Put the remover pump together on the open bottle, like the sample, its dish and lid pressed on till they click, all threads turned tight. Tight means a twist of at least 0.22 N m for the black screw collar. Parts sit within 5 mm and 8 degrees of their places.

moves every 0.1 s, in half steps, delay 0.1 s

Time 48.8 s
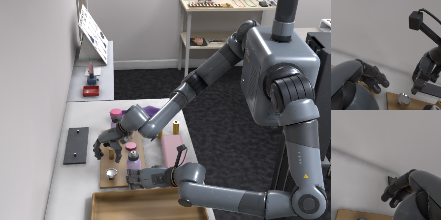C531 R450723536500600500406500533054t517512623i527581624m506582624r487540566e532677598 L483719509467552579592500539072t516498624i528409624m506409624r484409621e599683440

L509490447503504500500
L506494469
L503498488
hold
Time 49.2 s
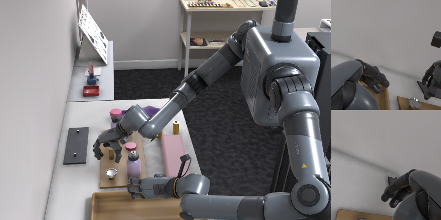C531 R450724536500600500406500533054t517512623i527581624m506582624r487540566e532677598 L485717497469550581593500536072t516498624i528409624m506409624r483409621e590662421

hold
R508516491
R514536482
R512548483
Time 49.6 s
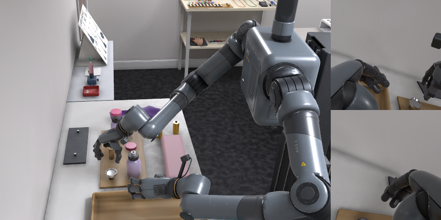C531 R451725535500600500406500533054t517512623i527581624m506582624r487540566e533678597 L485716497469550581593500536072t516498624i528409624m506409624r483409621e590661421

R508550488
R507542492 L500500500
R502532499
R500518500
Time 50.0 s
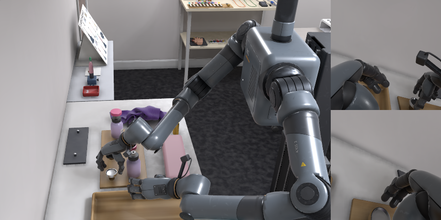C531 R453735532500600500406500534054t517512623i527581624m506582624r487540566e535680594 L485716497469550581593500536072t516498624i528409624m506409624r483409621e590661421

hold
hold
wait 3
R501498502
hold
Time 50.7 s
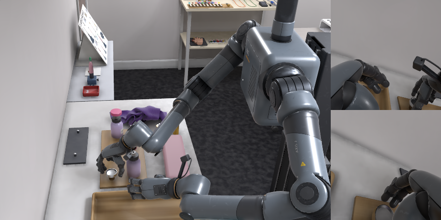C531 R453737532500600500406500533054t517512623i527581624m506582624r487540566e535680593 L485716497469550581593500536072t516498624i528409624m506409624r483409621e590661420

hold
hold
R498500501t499506500i499494500m500494500
R497500502t499512500i499489500m500489500
Rt500512500i499488500m500488500
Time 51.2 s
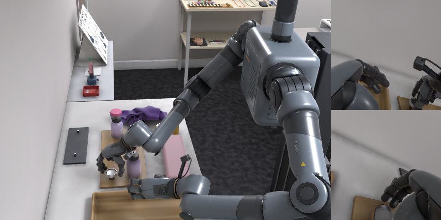C531 R453737532500600500406500533049t517514623i526579624m506579625r487540566e535680594 L485716497469550581593500536072t516498624i528409624m506409624r483409621e590661420

Rt500511500i499490500m500489500
Rt500498500i500501500m500499500
Rt501512498i500495499m500494498r500500499
Rt503527492i499488497m500488495r500500497
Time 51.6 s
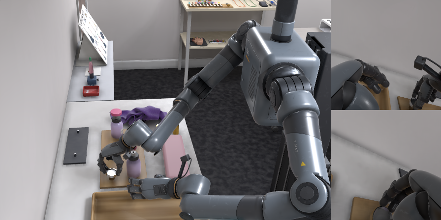C531 R453737533500600500406500533036t516520624i526571625m506572625r487540566e535680594 L485716497469550581593500536072t516498624i528409624m506409624r483409621e590661420

Rt504537486i499482494m500482492
Rt503530488i499484495m500484494r500500497
Rt504533487i499482495m500481494r500500497
Rt504532487m500482494
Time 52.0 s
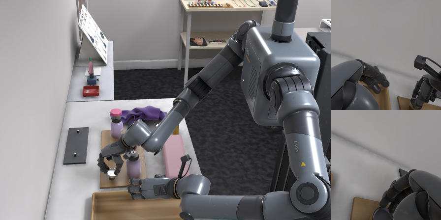C531 R453737532500600500406500533025t517527623i525567623m506570623r487540563e535680594 L485716497469550581593500536072t516498624i528409624m506409624r483409621e590661420

Rt504530488i499485496m500483494r500500497
Rt503525491i499489497m500486495r500500497
R503500500t503520494i499491498m500489497
R503484500t502516495i499493498m500491497r500501497
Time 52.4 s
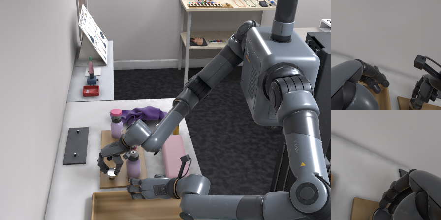C531 R452737532500600500406500533025t516527623i525566624m506569624r487541559e535680594 L485716497469550581593500536072t516498624i528409624m506409624r483409621e590661420

R504462502t502513497i500495499m500492498
R505436503500498500500t502511497i500496499m500494498
R511422507500492500500t502510497r500501499e491490530
R531426516500460500500i500497499m500496499e500494571
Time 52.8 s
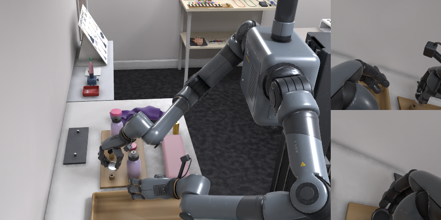C531 R453727533500600500405500532026t517525623i525567624m506568624r487541557e534680596 L485716497469550581593500536072t516498624i528409624m506409624r483409621e590661420

R553438525500428497500t501514496i500495499m500494498r500501499e516496610
R563450532500416497500t501519495i499493498m500492498e522488618
R559456530500422497500t502522494i499491498m500491497e520478606
R547468521502438499500t502522493m500490497e516474579
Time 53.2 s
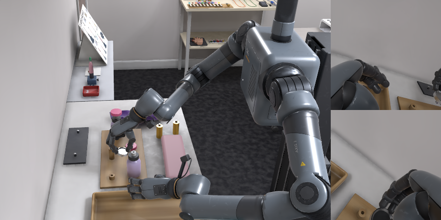C531 R464714538500600500402500482026t517525623i525567624m506568624r486543556e537678616 L485716497469550581594500535072t516498624i528409624m506409624r483409621e589661420

R533478512500458500500t503523493i499490498m500488497
R515490506499478498500t502515495i499492498m500490497
R504498502t498484506i501507502m500506503r500498508
L500500500
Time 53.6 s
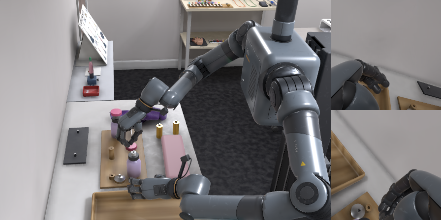C531 R470709540499600500410499457000t519545617i525558622m506557621r486543556e540674628 L485716497469550581593500536072t516498624i528409624m506409624r483409621e589661420

Rt498484505
Rr500500505
Rm500501500
hold
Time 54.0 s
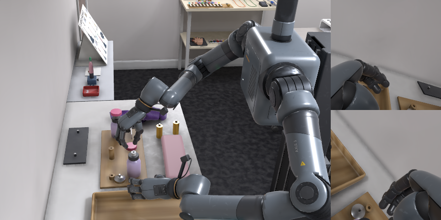C531 R470709540500600500410500457021t517528624i525566624m506565625r487541565e540674628 L485716497469550581593500536072t516498624i528409624m506409624r483409621e589661420

Lt500502500i500497501m500499501r500502499
Lt500507500i501491501m500494501r502522494
Lt500512499i501490500m500489501r503541478
Lt501513498i501491499m500487500r503545456
Li501493498m500490499r502529453
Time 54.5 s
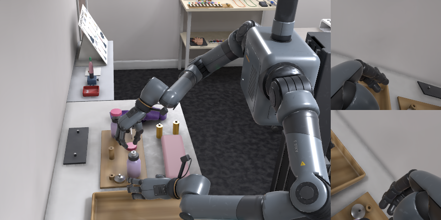C531 R470709540500600500410500457022t517528623i525566624m506566624r487541567e540674628 L485717497469550581593500536086t516504624i528401625m506403625r485431615e589661420

Lm500494499r500511471
Lr500502490
Lt500501500r500500495
Rt500499500i500502500m500501500 Lt500495501i500501500m500501500
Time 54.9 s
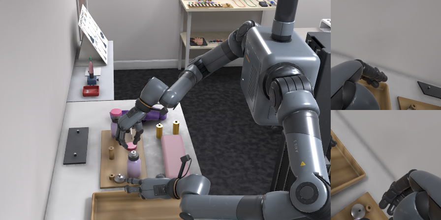C531 R470709540500600500410500457022t517528623i525566624m506566624r487541567e540674628 L485717497469550581593500536096t517513622i529395624m506393624r487460571e589661420

R501494507493504498500t500493500i501507500m500507500 Lt500487502i499507501m500507500
R500484516484508492500t500488500i501512500m500512500 Lt500482502i499512501m500512500
R501474527472514484500t500486500i501514500m500514500 L495498507495508504500t499486501i499510500m500512500
R501468540461518480500 L487496516488520507500t500489500m500512500
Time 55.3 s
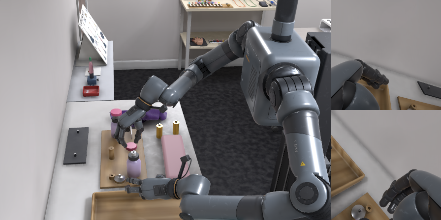C531 R470708541502600494409499459033t517522624i526572624m506572625r487541567e541674630 L485717497469550581593500536084t517502624i528403626m506399624r487459567e589661420

R499466541458520479500 L479496519480530511500t500495500i500505499m500512500
R499470537461520480500 L475494520476534511500t500493499i499509499m500512500
R500472533464518480500 L474492518476536511500t500495500i499509500m500505500
R502474529465518482500 L476492521474538513500i500504500m500505500
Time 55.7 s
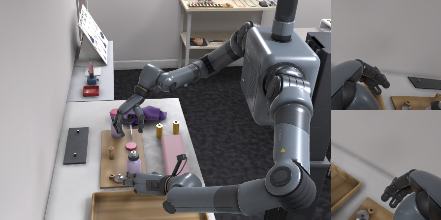C531 R471700549513592464404503472052t517513623i527581624m506581625r487541567e550675637 L481716501481558579598511516062t517491624i527413625m506414624r487459567e570647416

R504476528465518482500 L473492524473540514500t500499500m500501500
R506478523465516482500 L473492527473542514500t500492499i500503499m500505499r500500498
R505482519461518480500 L469490532470546516500t500499500i500501500m500501500r500500499
R507486515457522478500 L466492534465550517500t500501500i500501500r500501500
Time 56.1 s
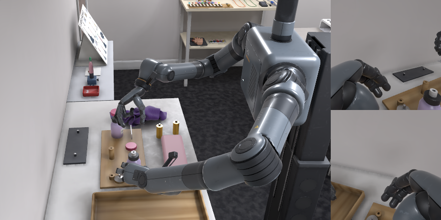C531 R472694554519577439402511483053t517512623i527582624m506581625r487541567e558676641 L476715506496571570596522483052t517487624i527418625m506418624r487459567e549631421

R508488514453524476500 L464490539464556519500r500500501e395412583
R510488513453524476500 L464488539462558520500r500500501e398408603
R511486511452524474500 L463488540461558521500e413418615
R513486510449524474500 L464492541461558521500e425426631
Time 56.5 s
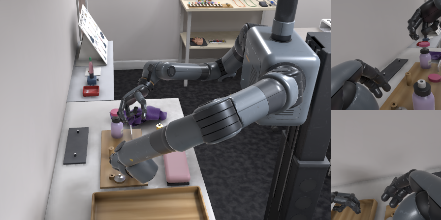C531 R474690556517548414403524494053t517512623i527582624m506581625r487541567e569681640 L469714514508587548577525441052t517487624i527419625m506419624r487460567e527615438

R512488508453524476500 L468504543462556520500e437448639
R511488507457522478500 L469520548463554521500e452478632
R509490505466518483500 L473546552468548518500e461514628
R507494502476512489500 L477566554473540514500e471542615
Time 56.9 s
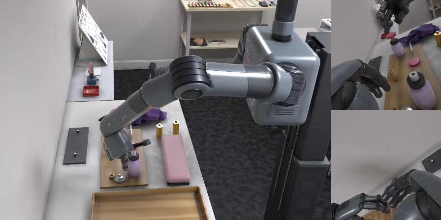C531 R476686557506512401408540500053t517512623i527582624m506581625r487541567e581686635 L462715522507598518541513410052t517488623i527419625m506419624r487460567e514604466

R503498500487506493500 L483564546480528511500e484546586
L490550536486520508500e492542560
R502500499 L496528518492510506500e496524534
Le497508510
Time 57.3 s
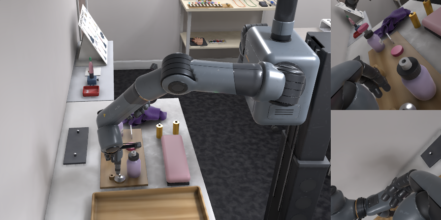C531 R476685558500500400411546500053t517512623i527582624m506581625r487541567e585688633 L458728532501600501518500402052t517488623i527419625m506419624r487460567e509613486

L500500500501500502500
hold
hold
hold
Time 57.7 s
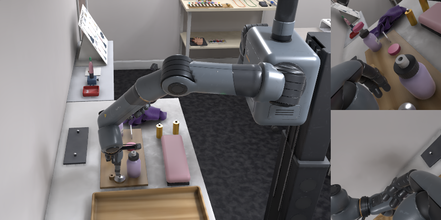C531 R476685558500500400411546500053t517512623i527582624m506581625r487541567e585688633 L458729533500600500516500401052t517488623i527419625m506419624r487460567e509615487

L509520498
L516540498
L514550499
L507548499
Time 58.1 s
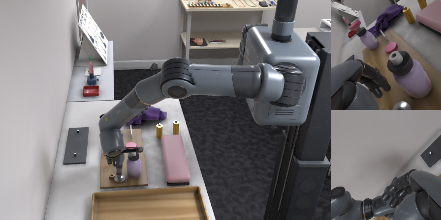C531 R476685558500500400411546500053t517512623i527582624m506581625r487541567e585688633 L459732532500600500516500401052t517488623i527419625m506419624r487460567e509618487

L503540500
L502528499
L502514499
L500504500
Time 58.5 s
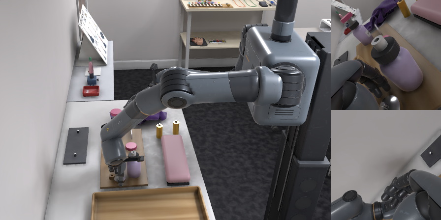C531 R476685558500500400411546500053t517512623i527582624m506581625r487541567e585688633 L460742532500600500516500401052t517488623i527419625m506419624r487460567e509626487

hold
hold
L500502500t500497500i500503500m500503500
L500504500t500491500i499508500m500508500
Lt500488500i499512500m500512500
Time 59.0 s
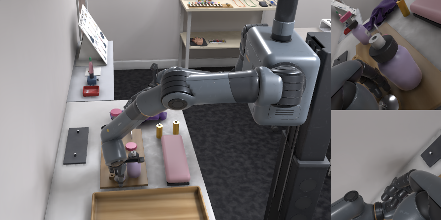C531 R476685558500500400411546500053t517512623i527582624m506581625r487541567e585688633 L460743532500600500516500401052t517487624i527419625m506419624r487460567e509626487

Lt500489500i499512500m500512500
Lt500498500i500502500m500500499
Lt500492498i500500499m500502498r500500498
Lt501485496i500502498m500505497r500500497
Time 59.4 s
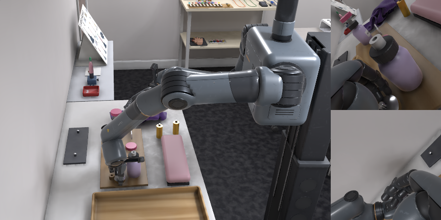C531 R477685558500500400411545500053t517512623i527582624m506581625r487541567e585688633 L460743533500600501516501401036t517480624i526428625m506427625r487460567e509626487

Lt501484496i500505499m500508498
Lt501483497i499508499m500510498r500500497
Lm500511498r500500497
hold
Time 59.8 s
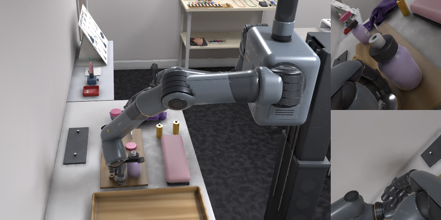C531 R476685558500500400411546500053t517512623i527582624m506581625r487541567e585688633 L460743532500600500516500401035t517477623i526426624m506426624r487460564e509626487

Lr500500497
L500502497
L500486497
L500468497t500484496r500499497
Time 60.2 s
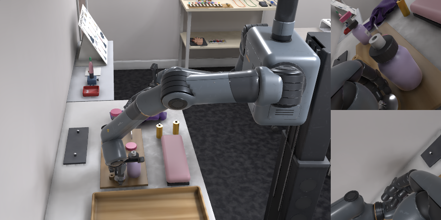C531 R476685558500500400411546500053t517512623i527582624m506581625r487541567e585688633 L460743532500600500516500401034t517477623i526427625m506427625r487460560e509626487

L499450498503500500500
L502438499507500499500
L500422497512498498500
L499410496516498498500r500499499
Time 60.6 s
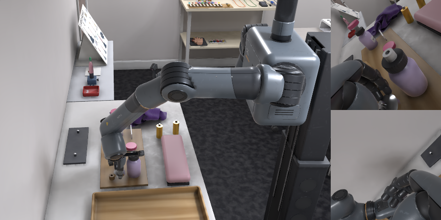C531 R476685558500500400411546500053t517512623i527582624m506581625r487541567e585688633 L460733532500600503516503401034t517478623i526427625m506427625r487459557e509617484

L502408496519498498500
L503412495519498498500
L506422498523498497500
L510434500532498495500
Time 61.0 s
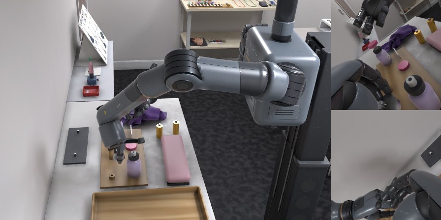C531 R476685558500500400411546500053t517512623i527582624m506581625r487541567e585688633 L460713531500599515518515403034t517478623i526427625m506427625r486458557e512604474

L516452500542498495500
L518464501549496494500
L520470502552494495500
L521472504553494496500
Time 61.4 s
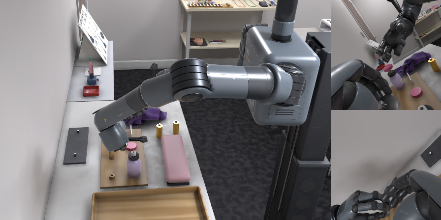C531 R476685558500500400411546500053t517512623i527582624m506581625r487541567e585688633 L464701533503590543521542411034t517478623i526427625m506427625r486458556e516607459

L522474505553494496500e515564455
L523474507555494495500
L522474508555496495500
L522476505555496495500
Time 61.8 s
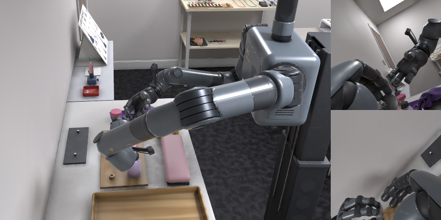C531 R476685558500500400411546500053t517512623i527582624m506581625r487541567e585688633 L469694535503567575526571435034t517478623i526427625m506427625r486458556e519619448

L523478507555494495500
L523478510552494495500
L524478511552496495500
L521480511550496496500
